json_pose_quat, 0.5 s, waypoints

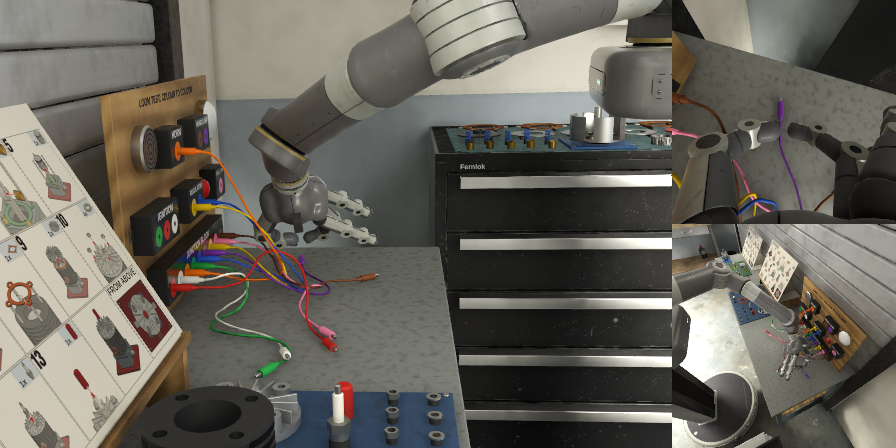R 638 -132 53, 11 -65 -75, -95 -30 12, 8, tips 0 -17 158, 30 124 157, 0 15 160, -30 125 157. Base. Camera 275 1131 411, 22 -94 -24, -97 -22 -3
{"arm": {"position": [0.638, -0.132, 0.053], "rotation": [0.251, 0.766, -0.536, 0.249], "gripper": 0.008, "thumb": [0.000, -0.017, 0.158], "index": [0.030, 0.124, 0.157], "middle": [0.000, 0.015, 0.160], "ring": [-0.030, 0.125, 0.157]}, "base": [0.000, 0.000, 0.000]}

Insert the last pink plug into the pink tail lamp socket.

{"arm": {"position": [0.647, -0.165, 0.021], "rotation": [0.252, 0.767, -0.535, 0.249], "gripper": 0.016, "thumb": [0.000, -0.021, 0.158], "index": [0.030, 0.125, 0.157], "middle": [0.000, 0.019, 0.160]}}
